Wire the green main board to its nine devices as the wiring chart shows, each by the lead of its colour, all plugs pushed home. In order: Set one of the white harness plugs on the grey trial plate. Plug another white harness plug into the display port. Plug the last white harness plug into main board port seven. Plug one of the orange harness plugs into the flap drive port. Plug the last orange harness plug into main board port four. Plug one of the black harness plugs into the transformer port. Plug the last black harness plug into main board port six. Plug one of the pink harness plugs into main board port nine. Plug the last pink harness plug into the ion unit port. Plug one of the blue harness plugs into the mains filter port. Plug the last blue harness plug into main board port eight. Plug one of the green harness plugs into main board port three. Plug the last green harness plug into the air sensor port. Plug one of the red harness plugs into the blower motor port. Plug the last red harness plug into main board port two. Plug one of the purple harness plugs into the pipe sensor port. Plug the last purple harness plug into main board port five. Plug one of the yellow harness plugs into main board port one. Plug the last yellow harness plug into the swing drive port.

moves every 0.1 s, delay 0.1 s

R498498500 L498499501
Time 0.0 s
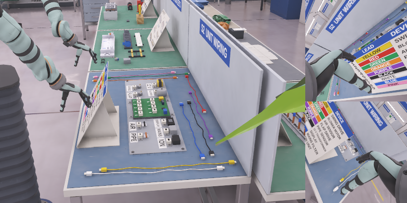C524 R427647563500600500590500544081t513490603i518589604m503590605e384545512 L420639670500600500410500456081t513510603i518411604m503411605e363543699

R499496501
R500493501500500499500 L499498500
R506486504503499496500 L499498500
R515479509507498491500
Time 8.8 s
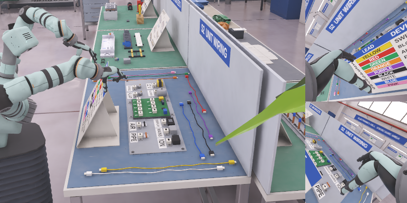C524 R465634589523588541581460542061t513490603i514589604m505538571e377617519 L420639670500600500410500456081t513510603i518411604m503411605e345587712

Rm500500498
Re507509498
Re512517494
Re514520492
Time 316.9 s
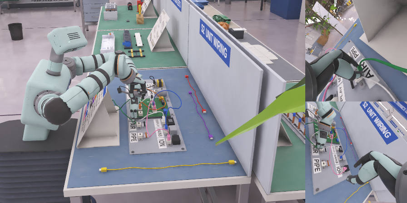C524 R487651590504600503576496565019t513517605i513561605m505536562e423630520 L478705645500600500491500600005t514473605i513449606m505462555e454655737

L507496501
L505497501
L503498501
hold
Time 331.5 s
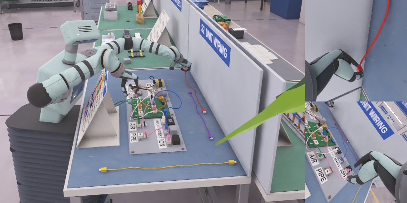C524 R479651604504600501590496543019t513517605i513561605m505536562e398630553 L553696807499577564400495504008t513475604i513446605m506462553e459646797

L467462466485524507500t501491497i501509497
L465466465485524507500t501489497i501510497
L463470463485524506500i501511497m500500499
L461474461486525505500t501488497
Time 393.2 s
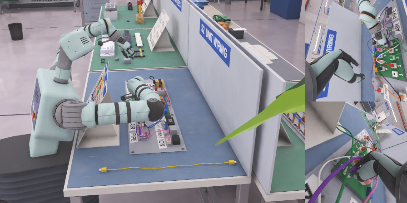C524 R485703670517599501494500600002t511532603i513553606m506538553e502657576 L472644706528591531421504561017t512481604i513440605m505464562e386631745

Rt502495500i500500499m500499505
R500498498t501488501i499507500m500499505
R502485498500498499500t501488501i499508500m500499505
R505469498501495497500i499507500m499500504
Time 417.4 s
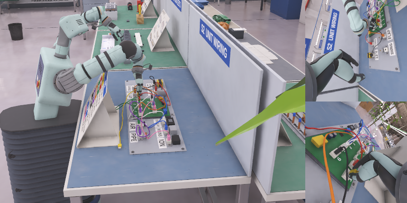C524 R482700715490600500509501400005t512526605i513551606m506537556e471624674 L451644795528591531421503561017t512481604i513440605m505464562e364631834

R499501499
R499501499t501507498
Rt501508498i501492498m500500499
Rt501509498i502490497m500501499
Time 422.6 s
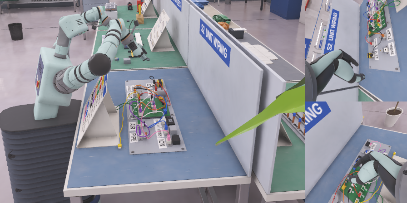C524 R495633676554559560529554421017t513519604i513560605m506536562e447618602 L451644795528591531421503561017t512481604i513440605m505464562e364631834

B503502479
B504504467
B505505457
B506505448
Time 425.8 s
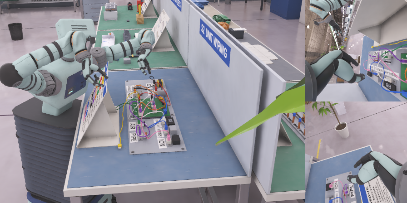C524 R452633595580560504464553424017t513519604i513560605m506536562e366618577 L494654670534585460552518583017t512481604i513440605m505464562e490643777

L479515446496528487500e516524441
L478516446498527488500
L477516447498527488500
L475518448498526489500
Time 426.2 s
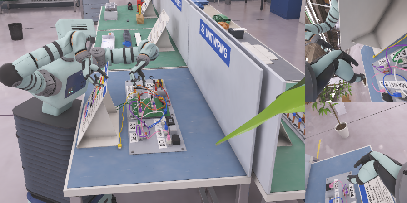C524 R452633595580560504464553424017t513519604i513560605m506536562e366618577 L485661646528577443584509554017t512481604i513440605m505464562e497652753

L475519449499524491500
L475523451499521493500
L474527454499519495500
L475533459498516497500
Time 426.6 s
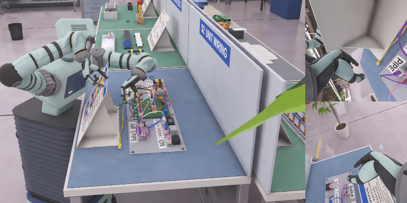C524 R452633595580560504464554424017t513519604i513560605m506536562e366618577 L475671623515574435598499521017t512481604i513440605m505464562e494660726

L477540464498513499500
L481547472498509501500e480528471
L486551480498506501500e482529481
L492543489498503500500
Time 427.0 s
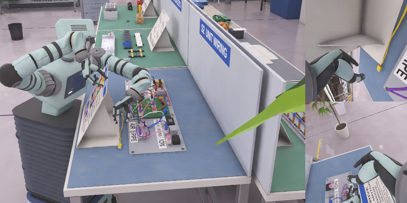C524 R452633594580560504464554424017t513519604i513560605m506536562e366618577 L465690608502573431600500503017t512481604i513440605m505464562e485670708

L497530496
L498516500
L499506501500500500500
hold
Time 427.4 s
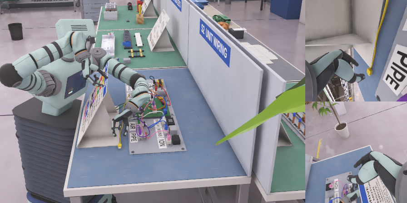C524 R452633595580559504464554424017t513519604i513560605m506536562e366618577 L464702605501572430600500502017t512481604i513440605m505464562e481678706

hold
hold
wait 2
L499505497
L500513492
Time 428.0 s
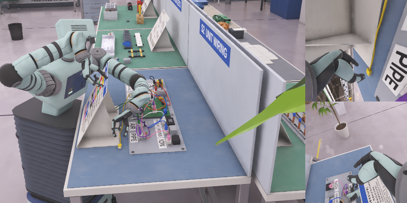C524 R452633595580559504464554424017t513519604i513560605m506536562e366618577 L464703605501572431600500502017t512481604i513440605m505464562e481678705

L500516490
L499515491
L499512494
L499508496
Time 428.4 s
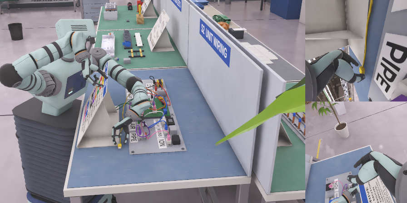C524 R452633594580560504464554424017t513519604i513560605m506536562e366618577 L464710600501572431600500501017t512481604i513440605m505464562e476680701

hold
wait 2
Lt501497500i500503500
Lt501495500i500505500
hold
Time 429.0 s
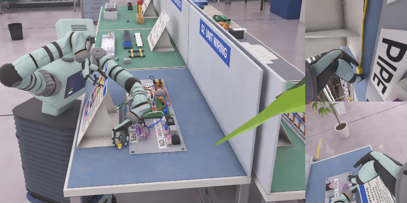C524 R452633595580560504464554424017t513519604i513560605m506536562e366618577 L464712599501572430600500501017t512481604i513441605m505464562e475681699

Lt500495500i500506500
Lt500495500i500506500
Li501507500
L500500501t501496500i501508499
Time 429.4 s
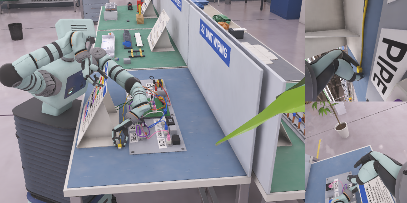C524 R452633595580559504464554424017t513519604i513560605m506536562e366618577 L464712599501572430600500501010t512477605i512444606m505464562e475681699

Lt500496500i501509499
Lt500495500i501509499
Lt501500500i501509499
L501500501t501496499i502508498
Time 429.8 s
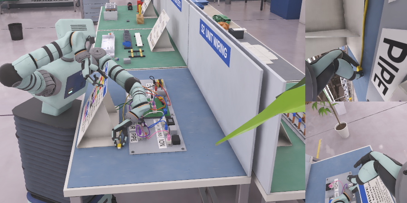C524 R451633595580559504464554424017t513519604i513560605m506536562e366618577 L464712599501572430600500501005t512473605i513447607m505464562e474681699

L501500501500500499500t501492497i502512495m500500498
Lt501487496i503516494m500500497
Lt501488496
Lm500500497
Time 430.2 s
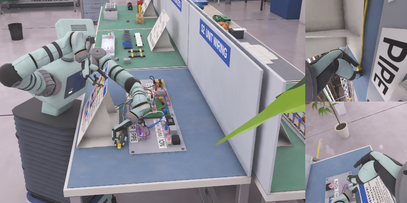C524 R452633595580559504464554424017t513519604i513560605m506536562e366618577 L464712599501572430600500501004t513472604i513448606m505463561e474681699

Lm500500497
hold
L501498502
L502486502500500500500m500500497
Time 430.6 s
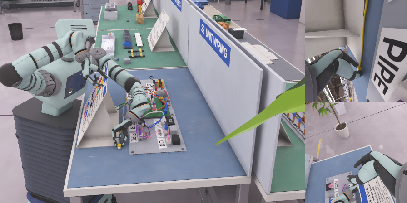C524 R452633595580559504464554424017t513519604i513560605m506536562e366618577 L464712599501572430600500501003t513472604i513448606m505463557e474681699

L502470502
L504453505499499501500t501492498i501511497
L508443508498498502500t501495499i501508498m500499498e514473506
L513442513497497504500t501494498m500499500e516474511
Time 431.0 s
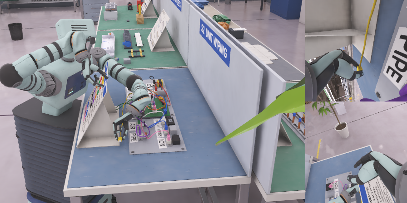C524 R452633594580559504464554424017t513519604i513560605m506536562e366618577 L465700600501572430600501502004t513473604i513449606m505463555e477676700

L519444517496495506500t501492498i502509497e516479515
L524448523496494507500t501490497i501510496
L526453529496492507500t501489497i501512496m500500499
L529458534497491507500t501487496
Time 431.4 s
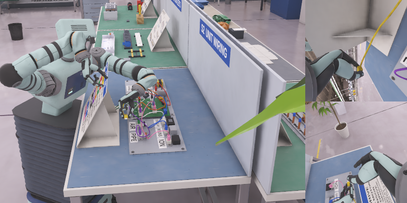C524 R452633595580559504464554424017t513519604i513560605m506536562e366618577 L473676607501568427599508509005t513473605i514450606m505462554e485666708

L530463539499490507500t501486496i502513496
L531469542503488505500m500500499
L532474544506487502500t501487496e514481539
L533480545510486498500e511473538
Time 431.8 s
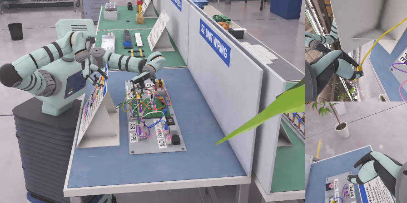C524 R452633595580559504464554424017t513519604i513560605m506536562e366618577 L485661621506567426596517522004t513473604i513450606m505462553e493661724

L534486544514486495500
L529493534515489493500
L521499522513493493500
L511500511508496496500
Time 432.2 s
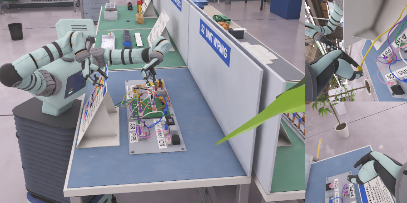C524 R452633595580559504464554424017t513519604i513560605m506536562e366618577 L500654640523577440590507544004t512473604i513449606m505462553e496650738

hold
L500499501t502491498i502510497
L500499501t501494499i501507498
Lm500500501
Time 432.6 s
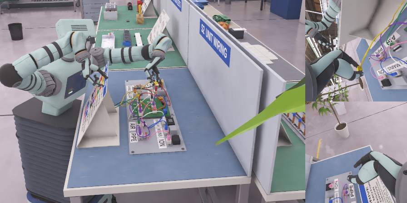C524 R452633595580560504464554424017t513519604i513560605m506536562e366618577 L505655644529581449587499548004t513473604i513449606m505462553e496647739

Lm500501502
Lt501493498 B498500499
B488498499
B473495500
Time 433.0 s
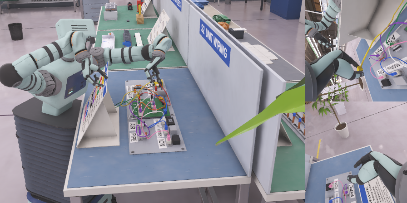C524 R452633595580560504464554424017t513519604i513560605m506536562e365618577 L505655643529581449588499548005t513474605i513449606m505463554e496647739

B459492500
B451491500
B449491500
B453492500
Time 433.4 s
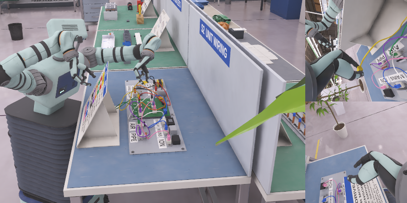C524 R439633598580560504464554424017t513519604i513560605m506536562e349618581 L492655647529581449588499548005t513474605i513449606m505463555e480647743

B463494500
B477496500
hold
hold
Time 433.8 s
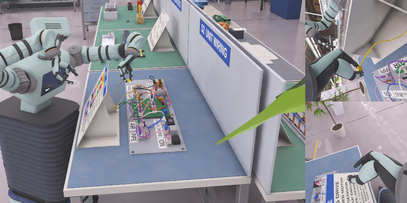C524 R419633603580559504464554424017t513519604i513560605m506536562e334618585 L472654652530581449588498548005t513474605i513449606m505463555e464647747

hold
hold
hold
hold
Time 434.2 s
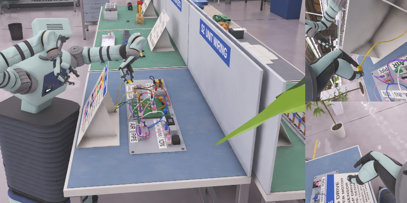C524 R420634603580560504464553424017t513519604i513560605m506536562e334618585 L473655652529581449588499548005t513474605i513449606m505463555e464647747

hold
hold
hold
hold
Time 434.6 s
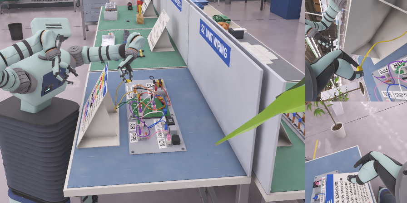C524 R419633603580559504464554424017t513519604i513560605m506536562e333618585 L472655652529581449588498548005t513474605i513449606m505463555e464647747

hold
hold
hold
hold
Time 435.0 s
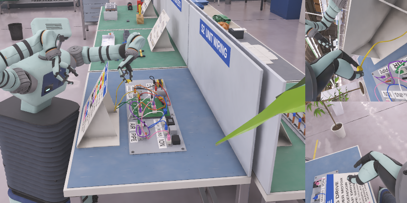C524 R419633603580559504464554424017t513519604i513560605m506536562e333618585 L472655652529581449588498548005t513474605i513449606m505463555e464647747

hold
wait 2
Lt499493498m500500501
L499499507501497500500
L499499519503491499500
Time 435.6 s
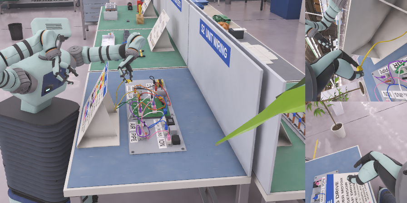C524 R419633603580559504464554424017t513519604i513560605m506536562e333618585 L473655652529581449588499548005t513474605i513449606m505463555e464647747

L498498535505484498500t501492498i501508498
L495498550508477498500t501491497i501509497
L493499559510473499500t502490497i502510497m500499499
L491501561510472500500t501489496i502511496m500499498
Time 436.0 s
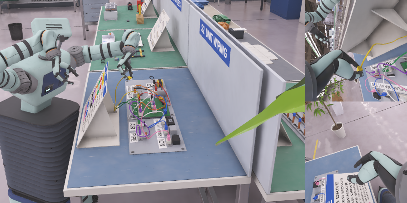C524 R420633603580559504464554424017t513519604i513560605m506536562e333618585 L472655666542583464574492567004t512473605i513449606m505463556e464643762

L490503561510473501500t501488496i502512496
L489503560510475502500t501487496i502514495m500500498
L488504560510477503500
L487506561509479505500
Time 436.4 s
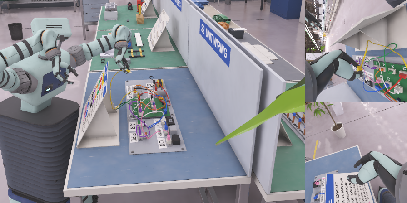C524 R419633603580559504464554424017t513519604i513560605m506536562e333618585 L468657694550586495542481589004t512473604i513450606m506462554e456634785

L487508560508481506500
L487510560507482508500
L487512560505484509500
L489515560502486510500
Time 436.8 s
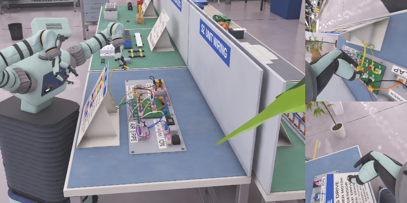C524 R419633604580559504464554424017t513519604i513560605m506536562e334618585 L463660717543589516519474595004t512473604i513450606m506462553e442631805

L491519559499487512500
L495524558495488513500e438502534
L499530555491490513500e442503525
L504537548488492513500e455504515
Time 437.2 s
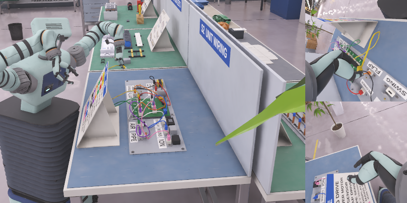C524 R419633604580559504464554424017t513519604i513560605m506536562e334618585 L458670746522595521501478598004t512473604i513450606m506462553e416632823

L508545540488493512500e474504508
L512552530489494509500e494506503
L511550520492496506500e506505501
L507540511496498503500
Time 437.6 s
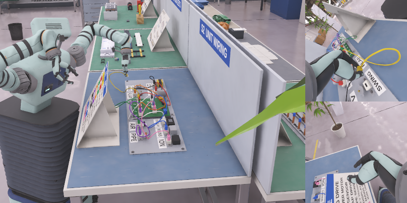C524 R420633604580559504464554424017t513519604i513560605m506536562e334618585 L461691764503600504493496600004t512473604i513450606m506462553e403634827

L503526504
L500512501
L499503500t502489497i502511497
Lt502492498i501508498
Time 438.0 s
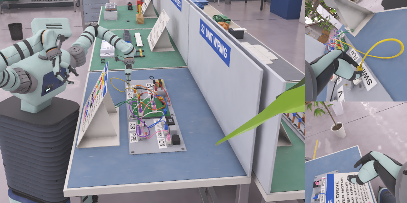C524 R420633604580560504464553424017t513519604i513560605m506536562e334618585 L463704767500600500491500600004t512473604i513450606m506462553e406635827

Lt502493498i501507498m500500501
Lm500500502
hold
Lm500500502
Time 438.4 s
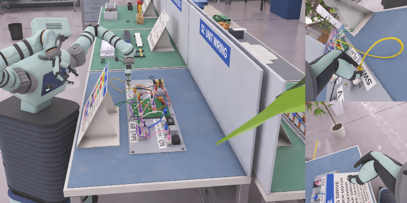C524 R420633604580560504464553424017t513519604i513560605m506536562e334618585 L463704767500600500491500600005t513473604i513449606m506463554e406635827

hold
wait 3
L499498499
hold
hold
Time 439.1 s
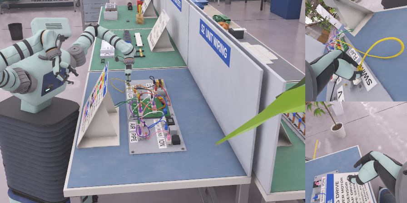C524 R420633604580560504464553424017t513519604i513560605m506536562e334618585 L463704766500600500491500600005t513473604i513449606m506463555e407635827

L501501499
L503502499499500500500
L505501500
L507500500
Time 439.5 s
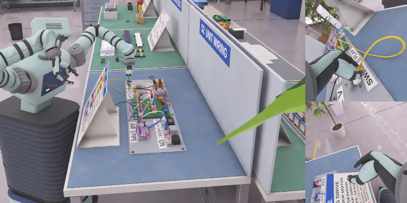C524 R420633604580560504464553424017t513519604i513560605m506536562e334618585 L465705766500600500491500600005t513473604i513449606m506463555e408635827

L508497500
L508494501
L507495501t499493498
L507497501
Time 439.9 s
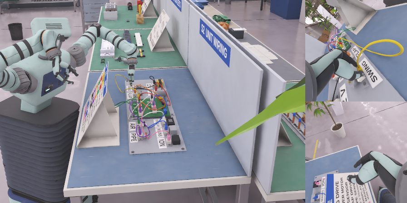C524 R420633604580560504464553424017t513519604i513560605m506536562e334618585 L468704766500600499491501600005t514473604i513449606m506463555e411635826

L505498501
L503498501
L501498500
hold
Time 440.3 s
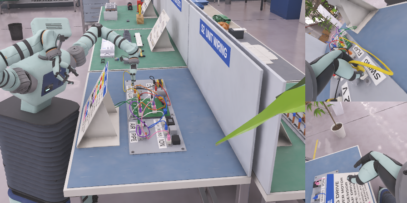C524 R420633604580560504464553424017t513519604i513560605m506536562e334618585 L471704767500600499491501600005t513473604i513449606m506463555e412635825

L499496500
L499494500
L499493500
L500494500
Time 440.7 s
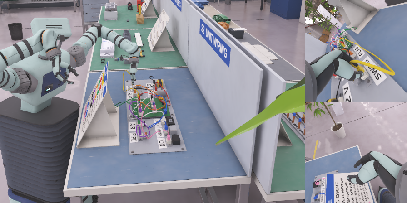C524 R420633604580560504464553424017t513519604i513560605m506536562e334618585 L471703767500600499491500600005t513473604i513449606m506463555e412635825

L503496500
L506497501
L505498501
hold
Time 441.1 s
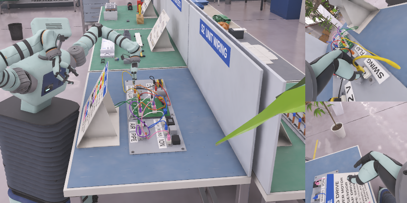C524 R420633604580560504464553424017t513519604i513560605m506536562e334618585 L472702767500600500491500600005t512473604i513449606m506463555e413635825

hold
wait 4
L499499499
L498500499
L498502500
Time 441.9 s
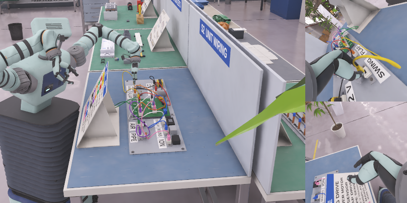C524 R420633604580560504464553424017t513519604i513560605m506536562e334618585 L473702767500600499491501600005t512473604i513449606m506463555e414635825

L499502500
L499502500
L499501500
hold
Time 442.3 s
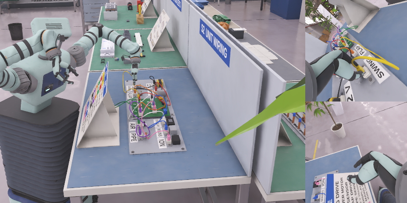C524 R420633604580560504464553424017t513519604i513560605m506536562e334618585 L473703767500600499491501600005t512473604i513449606m506463555e414635825

L499500500t501493498i502510497
Lt501491498i502511497m500500499
Lt501490497i502512496
Lt502489497i502512496m500500498
